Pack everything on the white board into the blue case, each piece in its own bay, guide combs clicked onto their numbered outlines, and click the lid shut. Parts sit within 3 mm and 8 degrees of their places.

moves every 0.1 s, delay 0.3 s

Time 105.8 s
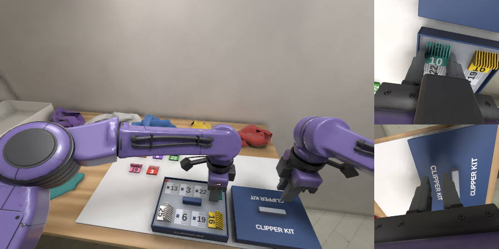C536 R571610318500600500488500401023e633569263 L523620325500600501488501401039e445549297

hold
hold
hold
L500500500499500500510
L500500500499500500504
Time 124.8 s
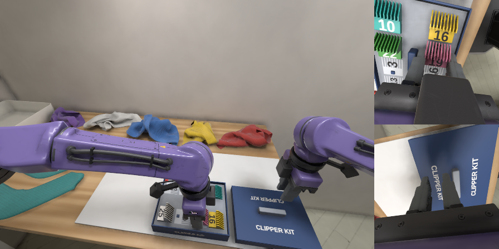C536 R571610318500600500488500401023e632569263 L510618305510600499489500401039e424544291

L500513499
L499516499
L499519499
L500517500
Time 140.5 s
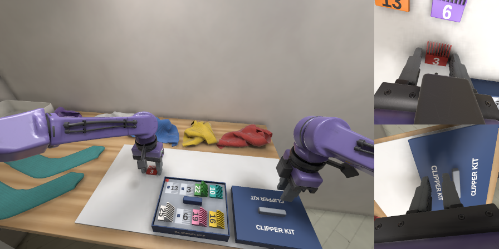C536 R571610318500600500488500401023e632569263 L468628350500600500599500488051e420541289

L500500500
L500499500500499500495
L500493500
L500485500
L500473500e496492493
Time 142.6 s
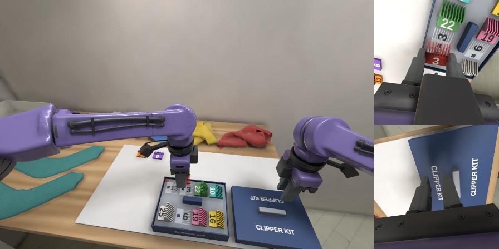C536 R571610318500600500488500401023e632569263 L498610328500600500497500400040e424542290

hold
L500501500
hold
hold
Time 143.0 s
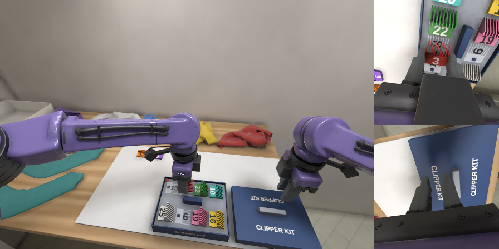C536 R571610318500600500488500401023e632569263 L500614327500600500490500401040e424545292

L500505501500500500490
L500510501
L500513501
L500513500
L500512499
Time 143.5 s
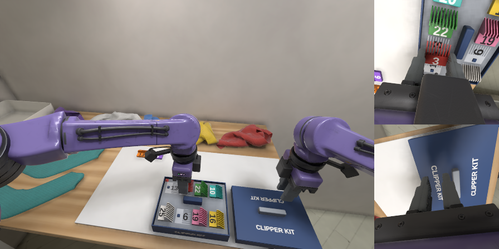C536 R571610318500600500488500401023e632569263 L500615327500600500490500401040e424545292

L500512499
L500512500
L500514500
hold
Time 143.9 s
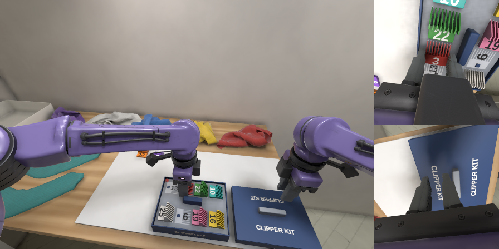C536 R571610318500600500488500401023e632569263 L500619327500600500490500401039e425547293

L500513500
L500507500
L500501500
L500500500
hold
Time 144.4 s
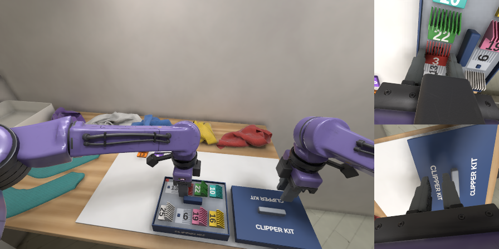C536 R571610318500600500488500401023e633569263 L500620328500600501490501401039e425547294

hold
hold
hold
L500500500499500500510
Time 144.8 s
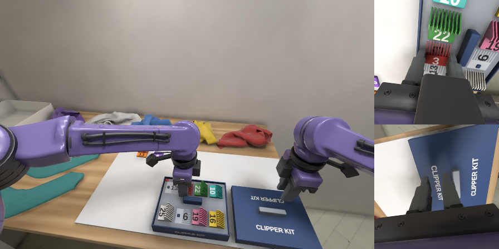C536 R571610318500600500488500401023e632569263 L500620327500600500490500401039e425547293

L500500500499500500504
L500498500
L500494500
L500486500e498497498
L500479500
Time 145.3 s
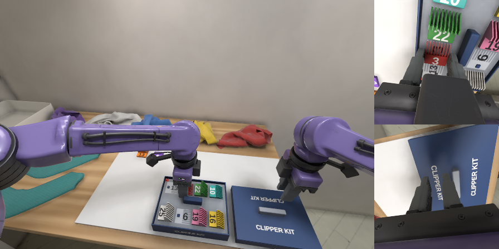C536 R571610318500600500488500401023e632569263 L500620327500600500490500401043e425547293

L499474502500498500500
L496473506500494500500
L489478516500483500500
L479487531500468500500e498492495
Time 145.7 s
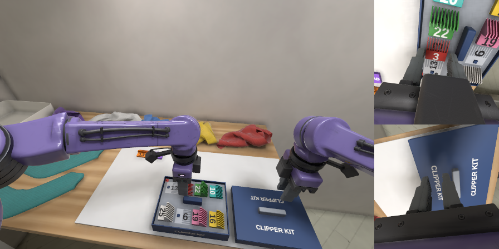C536 R571610318500600500488500401023e632569263 L500615327500600500490500400043e425546293

L471495545500453500500e499495497
L464500555500443500500e503498500
L461505559500438500500e507501502
L460511561501436500500e511506506
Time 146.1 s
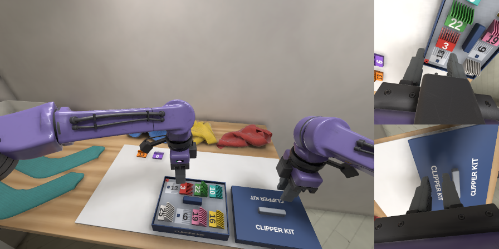C536 R571610318500600500488500401023e632569263 L495608334500600500514500401043e425542290

L460518559501437501500e514513510
L462523557501440501500
L469523547500450500500
L478518533501465500500
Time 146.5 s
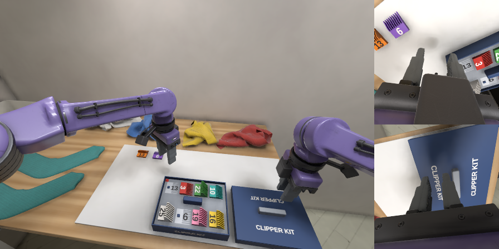C536 R571610318500600500488500401023e632569263 L482610354500600499576499435043e427542291

L488511518501480500500
hold
hold
hold
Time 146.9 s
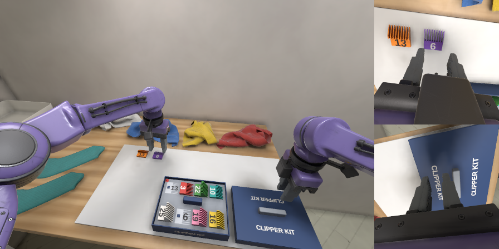C536 R571610318500600500488500401023e632569262 L472617368500600499599499485043e432548295

L499508500500500500508
L498515499
L498522499
L499522499
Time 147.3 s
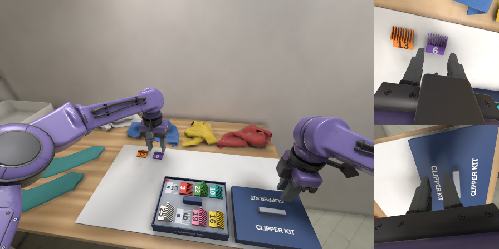C536 R571610318500600500488500401023e632569263 L471618369500600500599500489048e433549296

L500519500
L500515500
L500509500
hold
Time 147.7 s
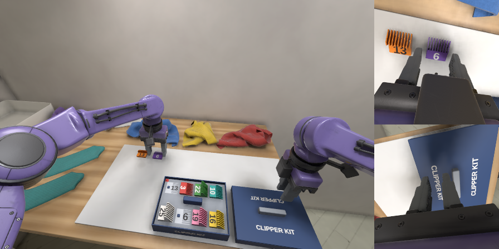C536 R571610318500600500488500401023e633569263 L471625369500600500599500489051e432551297

hold
hold
L500500500500500500484
hold
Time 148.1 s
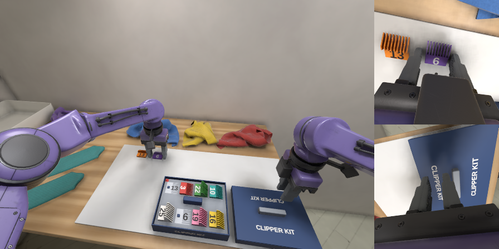C536 R571610318500600500488500401023e632569263 L471628369500600500599500489051e432553297

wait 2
L500499499
L500493500500500500495
L500484500e498495497
L500469500e499491496
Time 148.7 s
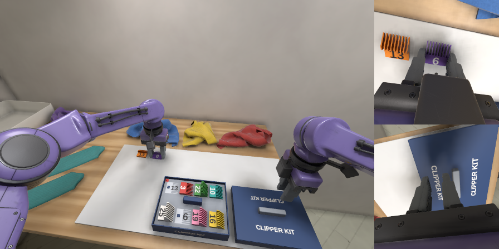C536 R571610318500600500488500401023e632569263 L471628369500600500599500489040e433553297

L500458499500501500500e499486494
L502454496500503500500e500483492
L504458489500508500500e497481491
L511470473500519500500e488478487
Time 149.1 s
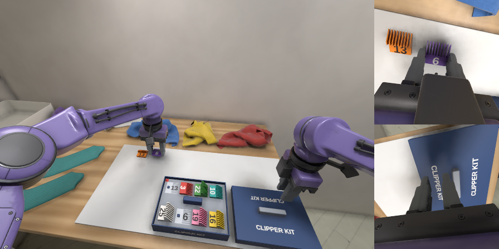C536 R571610318500600500488500401023e632569263 L471621369500600500599500489040e432551296

L517481457500531501500e479476483
L524491440500542500500e474478482
L528496430499549500500e473482482
L531499425499553500500e475488484
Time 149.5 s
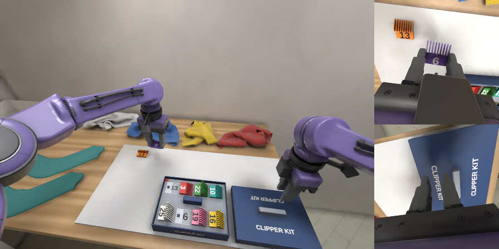C536 R571610318500600500488500401023e632569263 L472609366500600500598500480040e431545293

L531500423499554500500e479493488
L532501423499555500500e483496491
L531500423499554500500e489499495
L529501428499551500500e494500498
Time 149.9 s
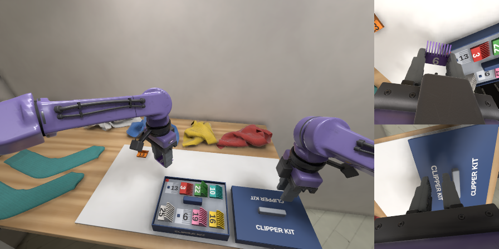C536 R571610318500600500488500401023e632569263 L481607345500600501575500434040e422538287

L525503436499545500500e499502501
L519510453499533500500e501505504
L512516471499521500500e502508507
L506517486
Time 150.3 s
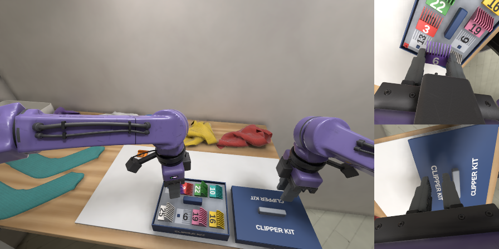C536 R571610318500600500488500401023e632569263 L493607317500600501515501401040e417537284

L502514495
hold
L500504499500501500500
hold
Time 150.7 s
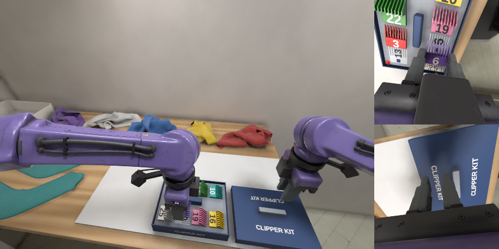C536 R571610318500600500488500401023e632569263 L497611307500600500490500400040e418539286

hold
hold
L500506500500500500490
L500513500
L500517500
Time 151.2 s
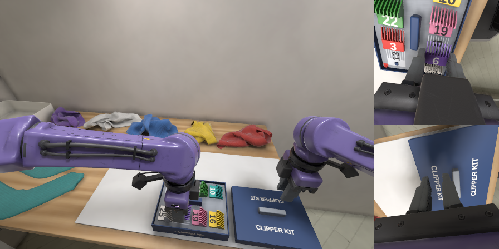C536 R571610318500600500488500401023e632569263 L497613306500600500489500401040e418539286

L500517500500500499500
L499515500
L499514500
L500512500
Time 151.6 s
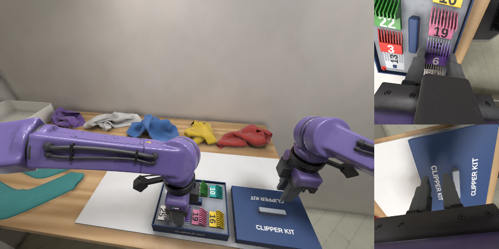C536 R571610318500600500488500401023e632569263 L497615306500600500489500401039e419540287

L500513500e501508505
L500514500
L500512500
L500507500
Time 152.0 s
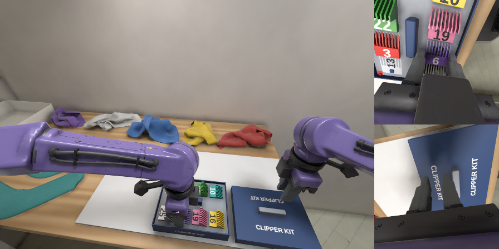C536 R571610318500600500488500401023e633569263 L497620307500600500489500401039e419542289

L500501500
L500500500
hold
hold
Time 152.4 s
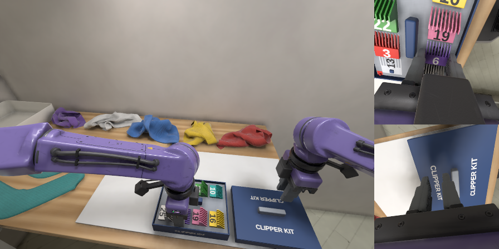C536 R571610318500600500488500401023e633569263 L497620307500600500489500401039e419543289

hold
hold
L500500500500500500510
L500500500500500500504
L500497500
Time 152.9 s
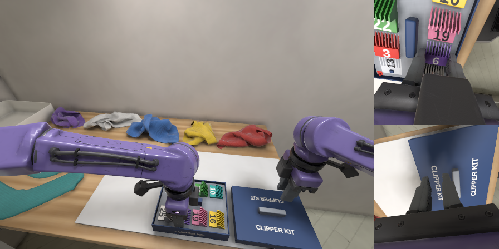C536 R571610318500600500488500401023e632569263 L497620307500600500489500401039e419542288

L500493500
L500485500
L500477500
L498472502500498500500e495491492
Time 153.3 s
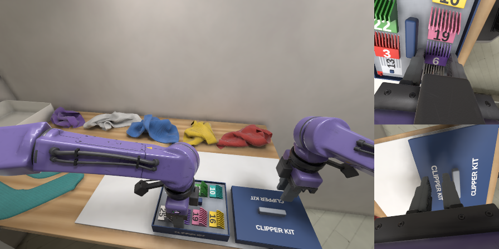C536 R571610318500600500488500401023e632569263 L497619306500600500489500401043e419542288

L495471507500495500500
L487477520500486500500
L475487538500474500500
L464495555500463500500e488500494
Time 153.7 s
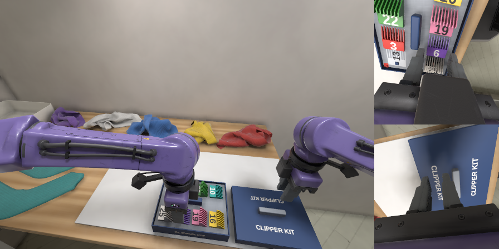C536 R571610318500600500488500401023e632569263 L497612307500600500490500400043e418539286

L456499567500455500500e489503497
L452502573500450500500e494505501
L450505576500448500500e500506505
L449511576500447500500e506509510
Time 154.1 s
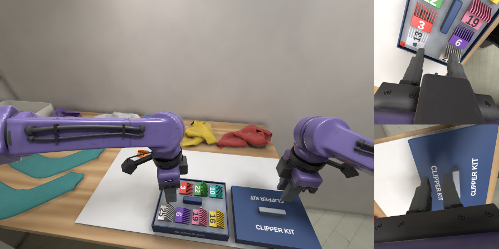C536 R571610318500600500488500401023e632569263 L488607320500600500521500402043e415537283

L449517577501448501500e512514515
L451522574501449501500e517520519
L454523571501452501500e521525522
L462520558501460501500e521525520
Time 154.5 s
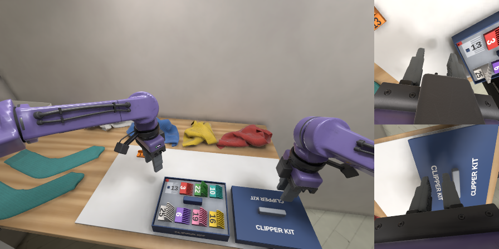C536 R571610318500600500488500401023e632569263 L474609342501600499568499427043e414540285

L473515540501472501500
L485509522501484501500
hold
hold
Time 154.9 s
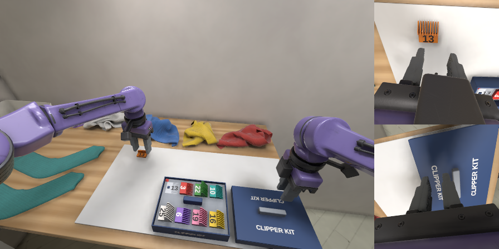C536 R571610318500600500488500401023e633569262 L456616367500600499598499479043e420547292

L500501501501500500500
hold
hold
L501508500500500500508
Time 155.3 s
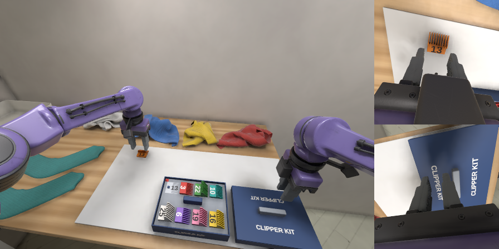C536 R571610318500600500488500401023e632569263 L454618371500600500599500488043e423550294

L501515500
L501522500
L500522501
L500519500
